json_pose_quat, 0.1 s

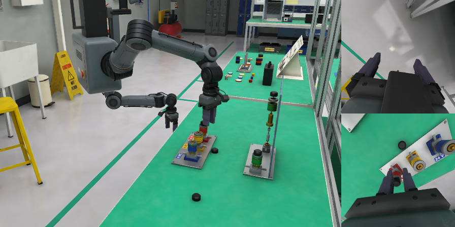R 305 -610 915, 0 0 -100, -96 -29 0, 28. L 461 41 565, 0 0 -100, 0 -100 0, 94. Base. Camera -407 -1630 1468, 42 82 -39, 89 -46 0
{"right": {"position": [0.305, -0.610, 0.915], "rotation": [0.000, -0.804, 0.594, 0.002], "gripper": 0.028}, "left": {"position": [0.461, 0.041, 0.565], "rotation": [0.000, 1.000, 0.000, 0.000], "gripper": 0.094}, "base": [0.000, 0.000, 0.000]}

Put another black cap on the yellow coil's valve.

{"right": {"position": [0.303, -0.642, 0.907], "rotation": [0.000, -0.850, 0.527, 0.002], "gripper": 0.041}, "left": {"position": [0.461, 0.041, 0.564]}}
